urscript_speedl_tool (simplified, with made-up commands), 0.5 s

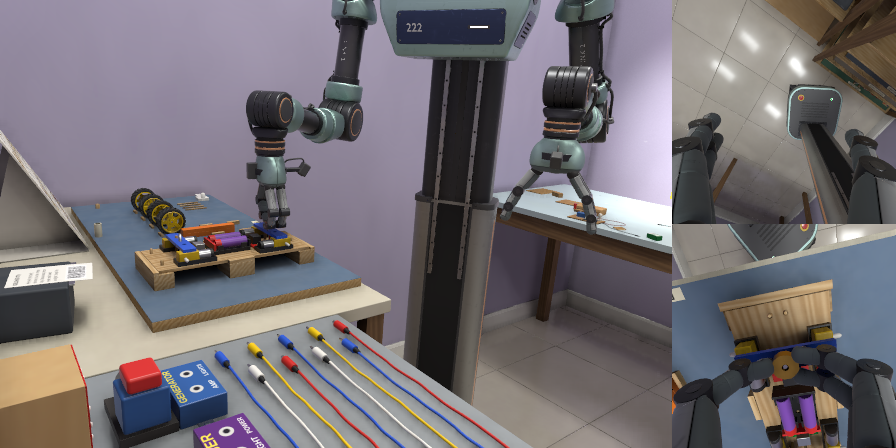R -124 294 1025, 0 100 0, 43 0 -90, 16, tips 0 -17 129, 12 15 130, -12 16 130. L 399 232 930, 0 100 0, -89 0 45, 126, tips 0 75 145, 12 -74 147, -12 -74 147. Base. Camera 379, 1 27 96, 100 -4 0

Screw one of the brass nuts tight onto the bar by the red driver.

right: speedl(in_tool([0.002, 0.000, -0.001, 0.00, 0.01, 2.11]), a=5)
right: rq_move(253)
right: set_thumb([0.000, 0.000, 0.000])
right: set_index([0.000, 0.000, 0.000])
right: set_middle([0.000, 0.000, 0.000])
left: speedl(in_tool([0.000, 0.000, 0.000, 0.00, 0.00, 0.00]), a=5)
left: rq_move(0)
left: set_thumb([0.000, 0.000, 0.000])
left: set_index([0.000, 0.000, 0.000])
left: set_middle([0.000, 0.000, 0.000])
set_base([0.000, 0.000, 0.000])
